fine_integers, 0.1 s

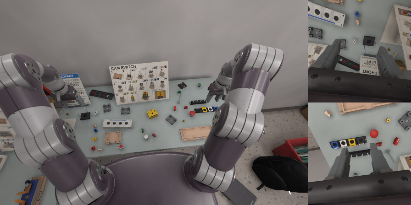R 431 -406 250, 0 0 -100, 0 100 0, 44. L 462 371 287, 0 0 -100, -1 100 0, 76. Base. Camera 13 -8 890, 56 -7 -82, -12 -99 0
43060,-40619,25013,-3,-31383,-18,4354,46191,37093,28676,-122,31397,-35,7600,0,0,0

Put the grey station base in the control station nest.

43077,-40625,25002,0,-31385,-19,4354,46206,37092,28669,-124,31396,-37,7600,5155,-62,-343
